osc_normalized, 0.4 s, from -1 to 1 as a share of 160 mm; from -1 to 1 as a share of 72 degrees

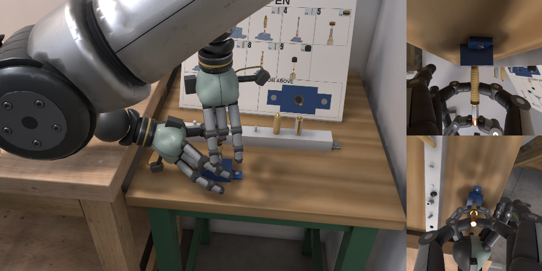R 341 -435 936, 1 -2 -100, -100 -9 -1, 6, tips 0 -14 129, 23 77 145, 0 10 130, -23 78 145. L 340 -440 881, -6 -93 -37, 99 -10 9, 7, tips 0 14 129, 23 -77 145, 0 -11 130, -23 -77 145. Base. Camera -276 -383 1405, 79 -3 -61, -6 -100 -4

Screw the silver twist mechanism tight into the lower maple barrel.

[0.001, 0.002, 0.000, 0.002, 0.001, 0.035, 0.89, 0.000, -0.043, 0.023, 0.000, 0.000, 0.000, 0.000, 0.060, 0.037, 0.000, 0.000, 0.000, 0.000, 0.000, 0.000, 0.000, 0.000, 0.000, 1.00, 0.000, 0.000, 0.000, 0.000, 0.000, 0.000, 0.000, 0.000, 0.000, 0.000, 0.000, 0.000, 0.000, 0.000, 0.000]
